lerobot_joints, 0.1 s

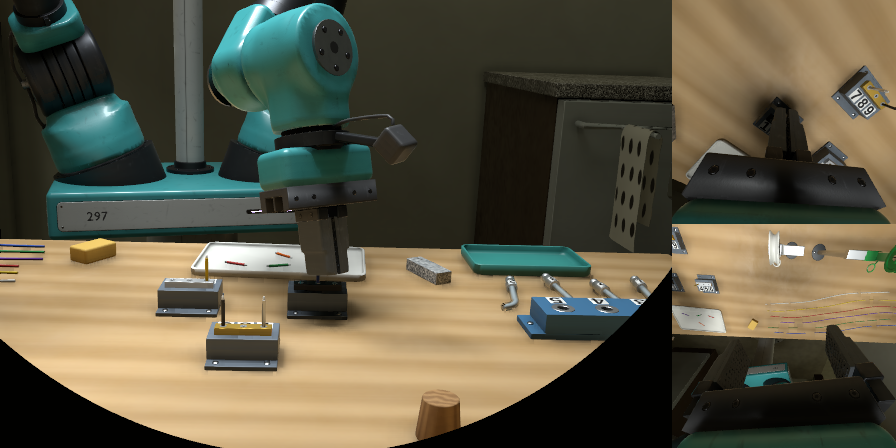R joints -8 27 82 -21 75 14, 643 -309 1145, 0 0 -100, 0 -100 0, 94. L joints -18 54 93 -50 37 75, 733 63 873, 25 8 -96, 31 -95 0, 2. Camera 1346 -107 1067, -93 27 -24, 27 96 3
{"right_j1.pos": -7.7, "right_j2.pos": 27.0, "right_j3.pos": 82.3, "right_j4.pos": -20.6, "right_j5.pos": 74.6, "right_j6.pos": 13.9, "right_grip.pos": 100, "left_j1.pos": -18.0, "left_j2.pos": 53.7, "left_j3.pos": 92.7, "left_j4.pos": -50.1, "left_j5.pos": 37.3, "left_j6.pos": 75.3, "left_grip.pos": 2}

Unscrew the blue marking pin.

{"right_j1.pos": -7.7, "right_j2.pos": 26.9, "right_j3.pos": 82.3, "right_j4.pos": -20.6, "right_j5.pos": 74.6, "right_j6.pos": 13.9, "right_grip.pos": 100, "left_j1.pos": -18.7, "left_j2.pos": 55.0, "left_j3.pos": 90.6, "left_j4.pos": -49.7, "left_j5.pos": 44.0, "left_j6.pos": 95.9, "left_grip.pos": 0}
